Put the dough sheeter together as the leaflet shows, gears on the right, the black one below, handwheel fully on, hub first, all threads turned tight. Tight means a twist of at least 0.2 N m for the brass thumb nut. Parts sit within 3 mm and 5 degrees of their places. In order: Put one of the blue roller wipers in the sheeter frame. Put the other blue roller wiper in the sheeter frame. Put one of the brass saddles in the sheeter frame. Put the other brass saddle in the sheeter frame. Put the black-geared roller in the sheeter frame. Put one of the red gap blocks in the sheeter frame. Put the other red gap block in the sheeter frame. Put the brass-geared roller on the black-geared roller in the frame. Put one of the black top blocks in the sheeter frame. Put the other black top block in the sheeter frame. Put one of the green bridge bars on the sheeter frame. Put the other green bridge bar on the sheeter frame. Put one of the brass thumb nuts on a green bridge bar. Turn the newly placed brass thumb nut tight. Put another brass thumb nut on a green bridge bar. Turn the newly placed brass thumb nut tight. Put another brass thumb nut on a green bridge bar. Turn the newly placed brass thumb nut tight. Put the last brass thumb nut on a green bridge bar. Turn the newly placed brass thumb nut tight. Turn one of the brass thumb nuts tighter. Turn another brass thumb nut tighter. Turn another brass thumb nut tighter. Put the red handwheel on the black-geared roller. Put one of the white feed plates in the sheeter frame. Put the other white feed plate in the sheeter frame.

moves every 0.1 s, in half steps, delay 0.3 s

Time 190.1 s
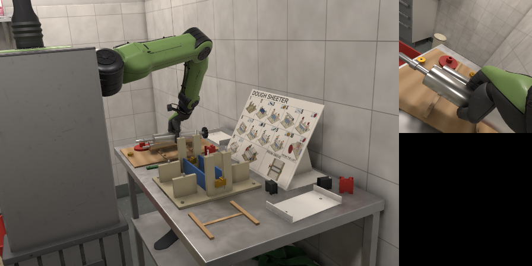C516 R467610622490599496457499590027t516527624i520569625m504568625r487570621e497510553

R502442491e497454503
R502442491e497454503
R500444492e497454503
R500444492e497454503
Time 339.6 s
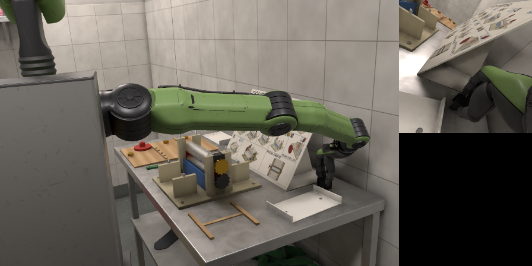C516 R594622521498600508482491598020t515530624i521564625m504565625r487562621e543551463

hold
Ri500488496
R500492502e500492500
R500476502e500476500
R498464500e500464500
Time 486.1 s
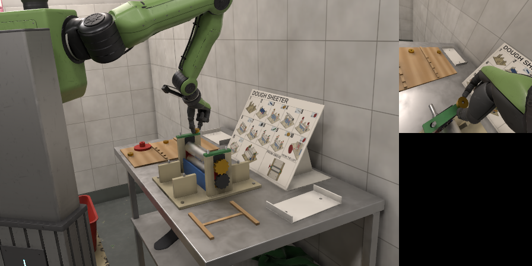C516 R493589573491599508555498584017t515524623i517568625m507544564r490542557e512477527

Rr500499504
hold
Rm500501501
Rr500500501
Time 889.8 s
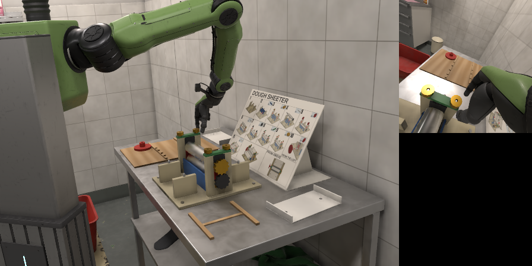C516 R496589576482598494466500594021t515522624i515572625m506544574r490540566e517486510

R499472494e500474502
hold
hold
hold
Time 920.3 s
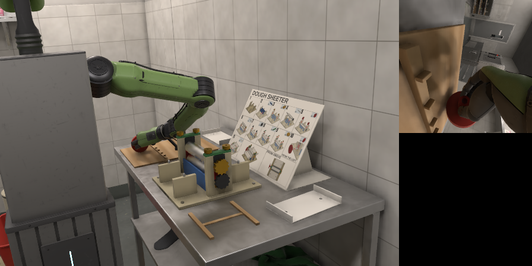C516 R429619630459542581411500454018t514530624i523562625m506563624r490543556e499552554

Rt500505499i500498499m500497499
Rt499499500i500501500m500501500
Rt499498500i500502500m500502500
Rt500497500i500503500m500503500
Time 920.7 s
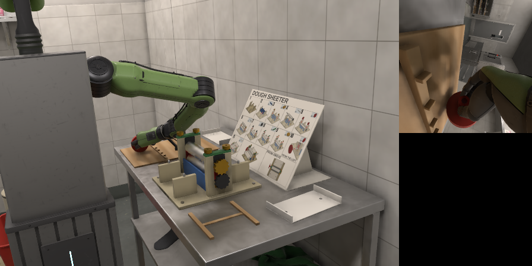C516 R429619630459542581411500454018t515530624i523563625m507563624r490543556e499552554

Rt500496500i500504500m500504500
Rt501493500i500507500m500507500r500498504
Ri500506501r500499505
Ri501505501m500504501r500499505
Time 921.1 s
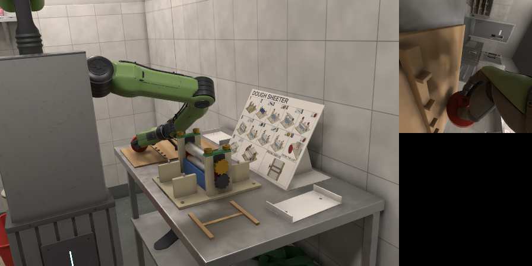C516 R429619630459542581411500454024t514527624i523565625m507566625r490543556e499552554

Rr500499506
Rr500499505
R503496493500496502500r500499504
R506494491499492504500
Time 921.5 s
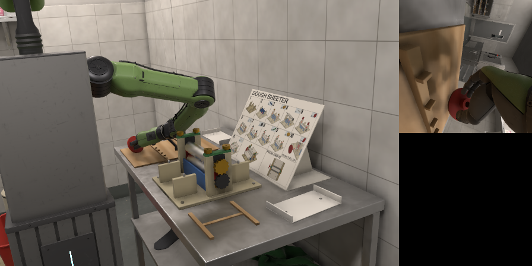C516 R429619630459542581411500454037t515521624i524572626m507573625r490541561e499552554

R510494488499490504500
R508494488499490504500
R504496491
hold
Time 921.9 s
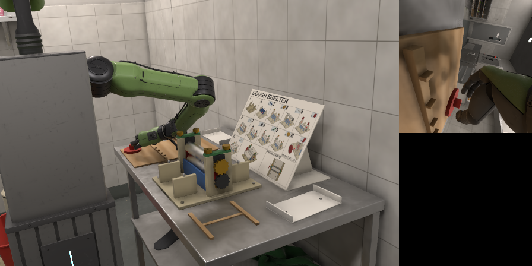C516 R430618629454542578414498450038t515520624i524573626m507573626r490540566e499551554

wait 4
R499498496
hold
hold
hold
R500492498
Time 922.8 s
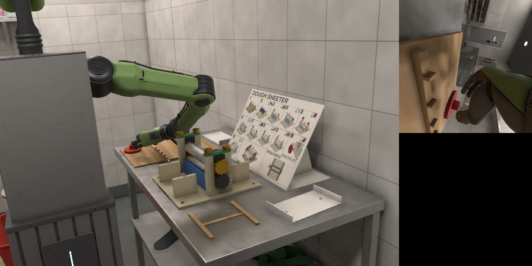C516 R431618628451541577415497448038t515520624i524573626m507573626r490540566e499551554

R500478498e500482500
R499464496e500466500
R501456496e500458500
R501458496e500460500
R501470496e500472500
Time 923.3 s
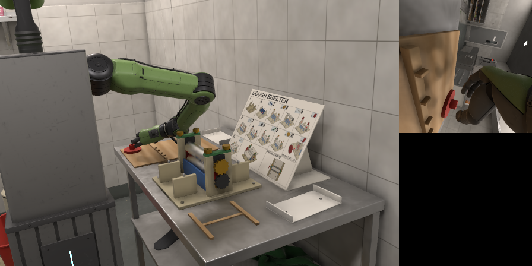C516 R430614628451541577415497448038t515520624i524573626m507573626r490540566e499547555

hold
hold
hold
hold
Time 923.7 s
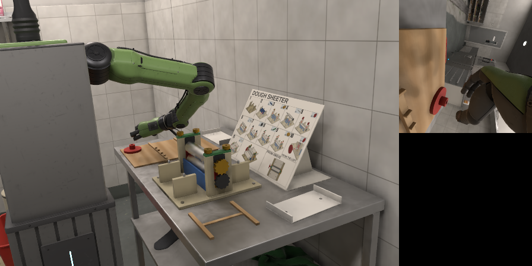C516 R431608628451541577415497448038t515520624i524573626m507573626r490540566e499540554

R500494500492502502500t500499500i500501500m500501500
R501492504482504502500t500498500i500502500m500502500
R501490506475506499500
R502490508469508500500
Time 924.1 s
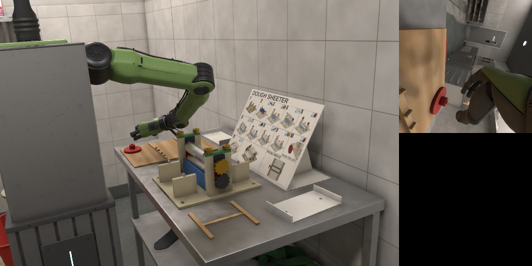C516 R431608628452543576414495449038t515520624i524573626m507574626r490540566e499540555

R500488508467510501500
R500486508467510501500
R499484506467510501500
R500484508467512499500
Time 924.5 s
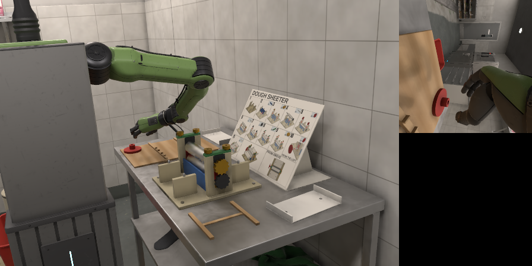C516 R431607630456559568412484456042t515519624i524575626m507575626r490540566e498534560

R500484508467514499500
R497484507467514501500
R497482505469514500500
R495482505469514498500
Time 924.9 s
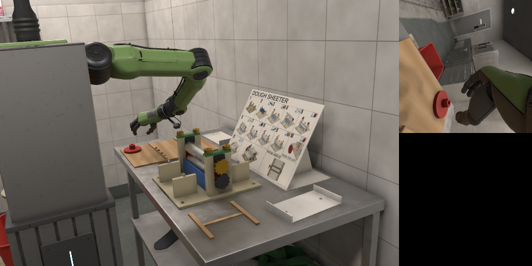C516 R431604632461575554408475470042t515519624i524575626m507575626r490540566e497527565

R495480507469516498500
R495480507469516498500
R493480508471516498500
R493480506471518498500
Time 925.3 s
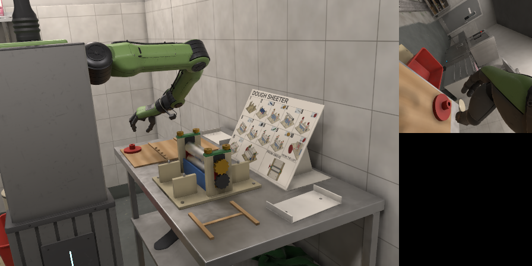C516 R430601633467586539406470487042t515519624i524575626m507575626r490540566e494521570

R491478506471518500500
R491476506471520500500
R489476506471520498500
R489476506473520498500
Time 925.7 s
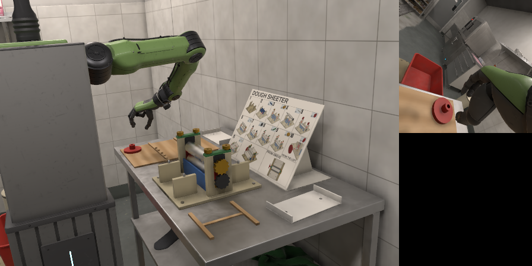C516 R429597635472593522405470507042t515519624i524575626m507575626r490540566e491514575

R487478507473520500500
R487476507473522500500
R487474507473524498500
R485474505475524497500
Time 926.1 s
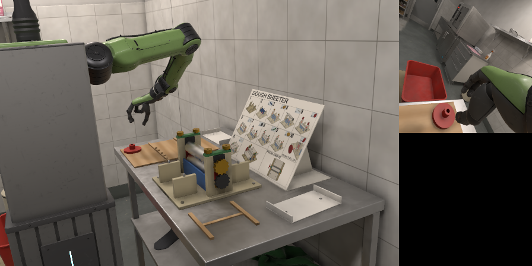C516 R427593636476597508406474525042t515519624i524575626m507575626r490540566e488508578

R482476504475524499500
R483476506475524499500
R481474508477524499500
R481476508477524499500
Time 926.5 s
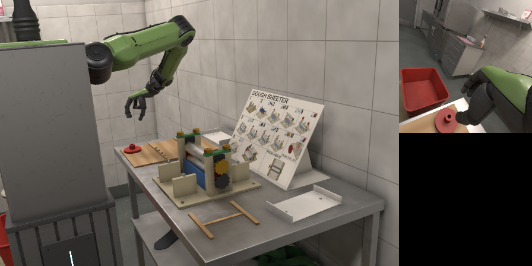C516 R423587638477597490414484548042t515519624i524575626m507575626r490540566e482500582

R483478506479522498500
R485482505484520499500
R488486502488516501500
R492488500492510500500
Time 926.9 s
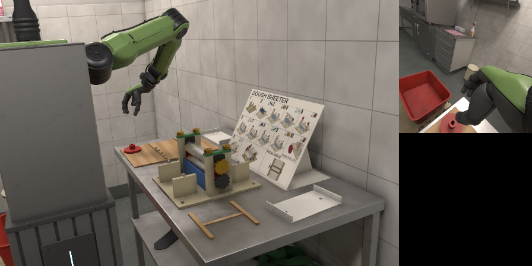C516 R419583640475595479422494563042t515519624i524575626m507575626r490540566e478495585

hold
hold
R501498496500500500500
hold
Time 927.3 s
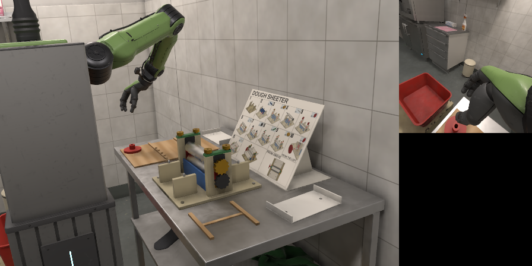C516 R417580641473593474429500571042t515519624i524575626m507575626r490540566e474491586

R502500498
R501506496e500508500
R501518496e500522500
R501532496e500534500
R502544498e500542500
R500554498e500546502
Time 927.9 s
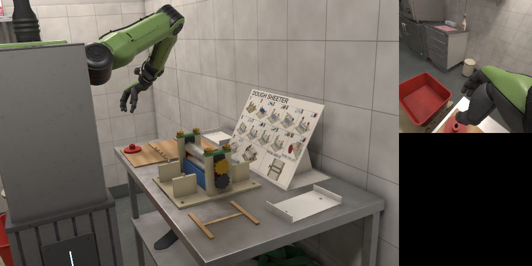C516 R417581640473593474429500571042t515519624i524575626m507575626r490540566e474492586

R500552498e500546502
R500546498e500544500
R500542498e500542500
R500542498e500542500
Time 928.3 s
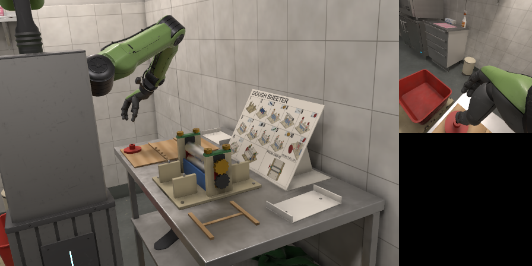C516 R417592640474593474429500571042t515519624i524575626m507575626r490540566e474501587

R500544500e500544500
R500542500e500542500
R498544498e500544500
R498542498e500542500
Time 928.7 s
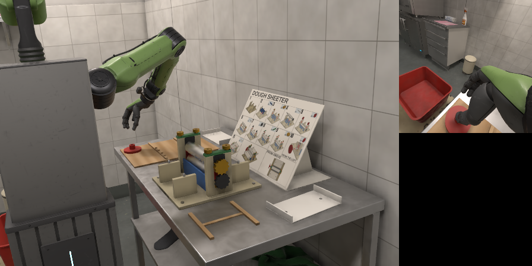C516 R417602640474593474429500571042t515519624i524575626m507575626r490540566e474511587

R500532498e500540498
R500516498e500524498
hold
R501498496
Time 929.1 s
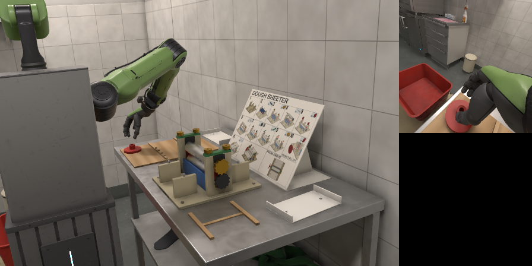C516 R417612641474593474429500571042t515519624i524575626m507575626r490540566e474523586

hold
hold
hold
R501508496e500510500
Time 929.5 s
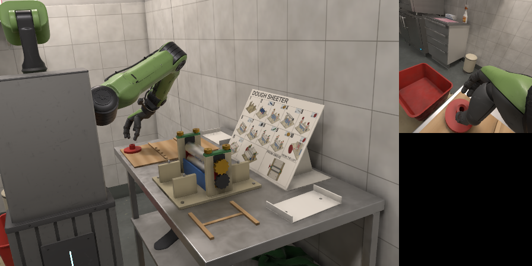C516 R417612641474593474429500571042t515519624i524575626m507575626r490540566e474524586

R501524496e500526500
R499538496e500538500
R500542498e500544500
R500536498e500538500
R502520498e500522500
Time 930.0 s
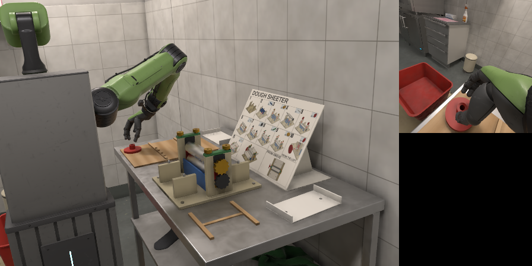C516 R417615640473593474429500571042t515519624i524575626m507575626r490540566e474526586

hold
hold
Rt500505500i500494500m500496500
Rt500513500i500487500m500488500
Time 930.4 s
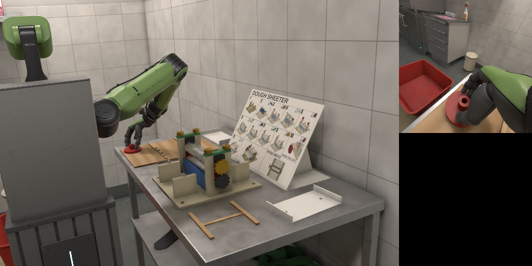C516 R417622641473593474429500571042t515519624i524575626m507575625r490540566e474534586

Rm500488500
Rt500504500m499495500
hold
Rt501508498i499495498m499498499r500500499
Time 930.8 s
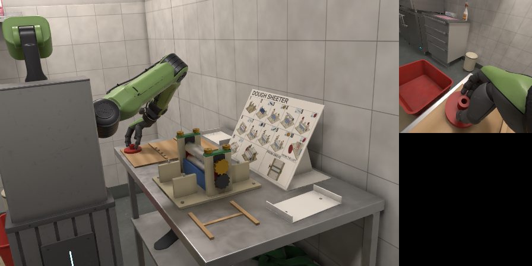C516 R417622641473593474429500571026t515526625i524566626m507568625r490540566e474534586

Rt502516495i498492497m500494498r500500497
Rt502520494i498490497m500492497
Rt502519494r500500497
Rt502519494i499489496m500492497r500500497
Rt502516495i499490497m500494498
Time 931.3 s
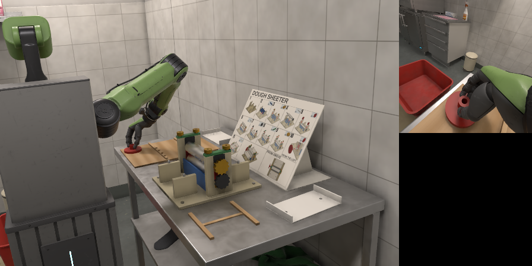C516 R417622641473593474429500571019t515529624i524562625m506563624r490540564e474534586

Rt501512497i499492498m500495499r500500497
hold
R499498496r500501497
R499490496t501515496i498492497e500490500
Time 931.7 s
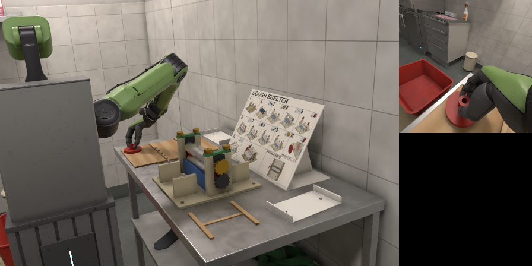C516 R417623641473593474429500571018t515530624i525562625m507563624r490540561e474534586

R501472496t501512497i498493498m499496499r500501498e500474500
R501456496r500501499e502460500
R501450496t502511497r500501499e502456500
R501454496t502512497r500501499e500458500
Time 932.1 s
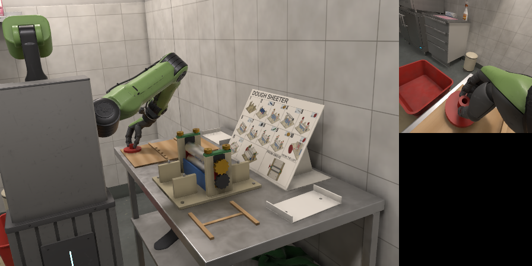C516 R417620641473593474429500571018t514530624i524562626m506563625r490541557e474531586

R501466496t502513496i499492497m500495498r500501499e500466500
R501482496t502514496e500482500
hold
R502498498t502515495i498491497m500494497
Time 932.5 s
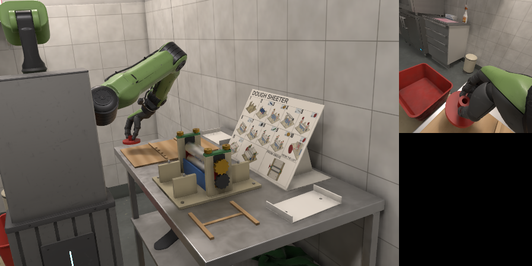C516 R417611641473593474429500571018t514529624i524562626m506563625r490542556e474524586

Rt502516495
Rm500493497
Rt502518495i498490497
R498500502507500496500t502518494m500492497
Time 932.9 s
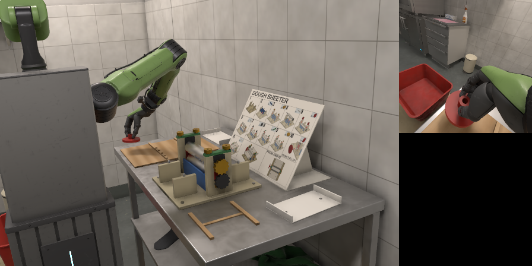C516 R417610641473593474429500571017t514530624i524561625m506563625r490543556e474522586

R498504509515498493500
R495506515522498489500
R496506519530498486500
R496506519532496485500t502516495m500493497
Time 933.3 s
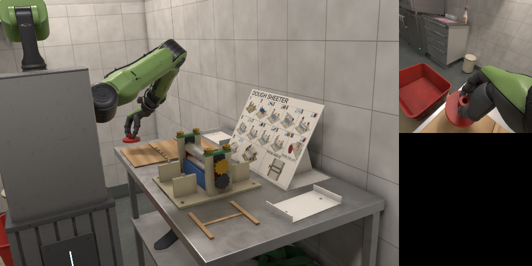C516 R417611642475594477429498570017t514530624i524562625m506563625r490543556e474521587

R498504519531496483500
R497502517531498483500
R499500515531498483500
R501496514531498481500
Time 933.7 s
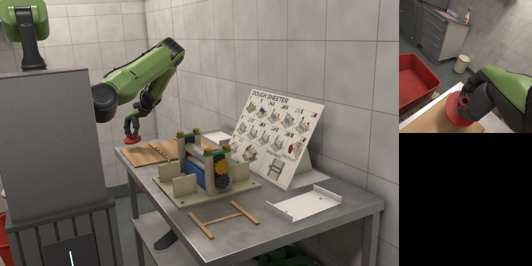C516 R416613648488599500426491567017t514530624i524562626m506563625r490543556e472519587

R501494512531500481500
R502492508527502482500
R503492505523502485500
R503494503518502488500
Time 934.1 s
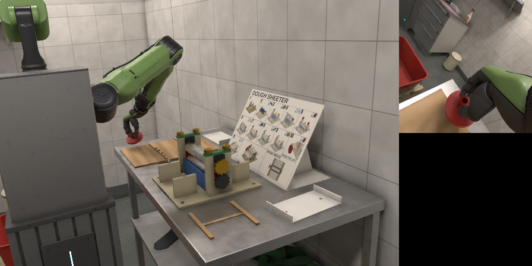C516 R417613652502597523424486564017t514530624i524562626m506563625r490543556e470518588

R502494502512502491500
R502496500507500494500
hold
hold
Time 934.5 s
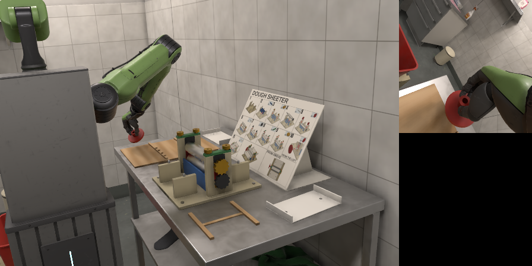C516 R417612654510593535424485563017t515530624i524562626m506563625r490543556e470517588

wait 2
B497500500
B487500498
Rt501515495 B472500495
B458500491
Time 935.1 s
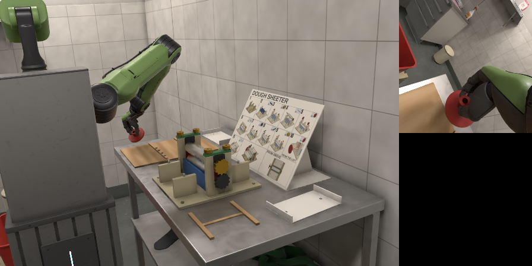C516 R418611655512592537423485562017t515530624i524562626m506563625r490543556e469517588

B450501489
B450501489
B457500493
B469500496
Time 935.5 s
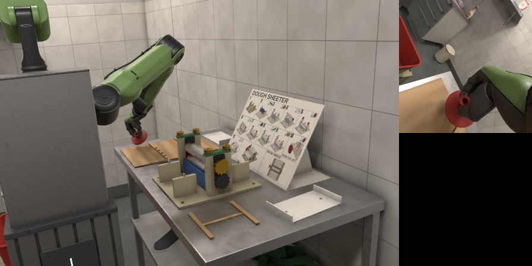C516 R426612642513592536424485564017t514530624i524561625m506563624r490543556e478517571

B485500498
B497500507
B502500525
R498500500 B501500542
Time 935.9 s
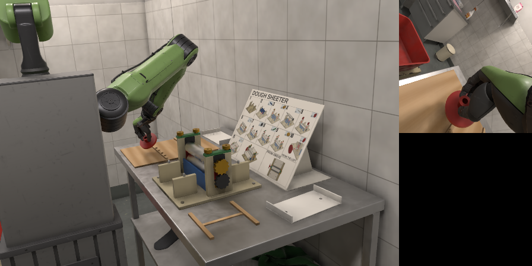C516 R436611626513592537426485565017t514530624i524561625m506563624r490543556e485517558

R497496497 B500500550
R499494494500500498500 B500500545
B500500530
B500500512
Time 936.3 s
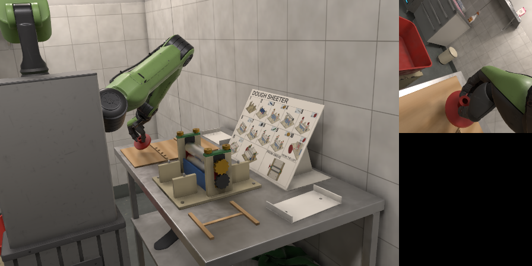C516 R425611628511592537422485560017t514530624i524561625m506563624r490543556e479517562

R505500497
R505498497500500502500
hold
hold
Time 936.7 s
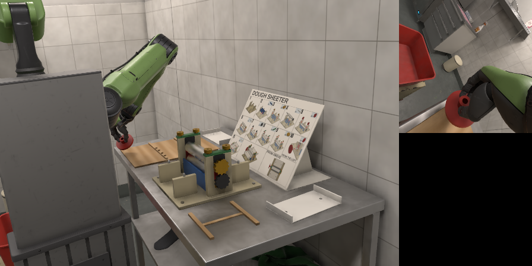C516 R409611629508592538416486553017t514530624i524561625m506563624r490543556e468516570

R502494502507500494500
R507490503516502490500
R509486502523502485500t501516495i498489496
R511482504528502480500
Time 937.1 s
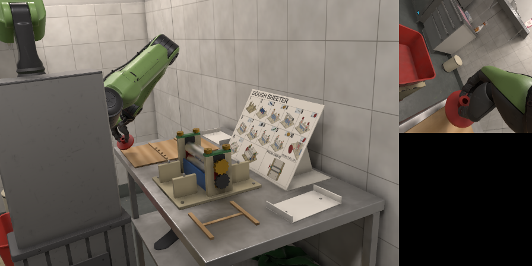C516 R410611629508592538416486553017t514530624i524561625m506563624r490543556e469516569

R515480503530502477500
R516480501528502478500
R520478498528504478500t502517495
R522474495528504476500
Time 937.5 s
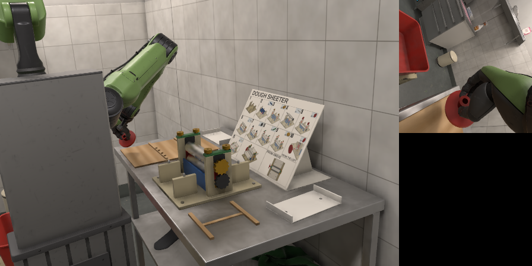C516 R412608631518584552415486552017t514530624i524561625m506563624r490543556e467515570

R521472493528504476500
R523472493526506476500
R525472493525506474500
R527470492525506474500
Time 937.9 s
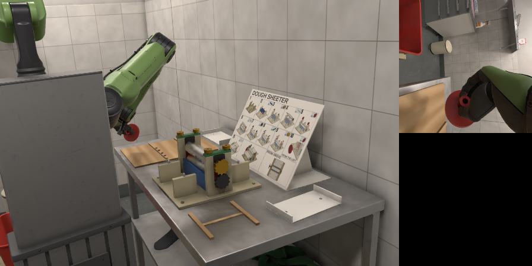C516 R417602632534564569414491551017t513530624i524561625m506563624r490543556e466515570

R525472493522508477500
R521476492519506482500
R517480494513506485500
R513486495510504490500
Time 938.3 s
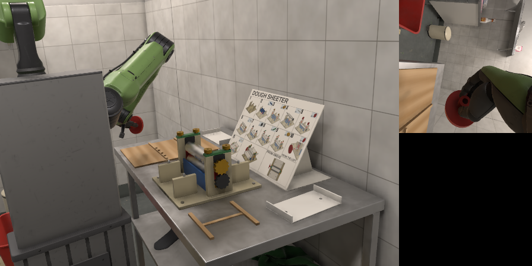C516 R422595631546545576415496553017t513530624i524561625m506563624r490543556e465514570

R509492496505502495500
hold
hold
hold
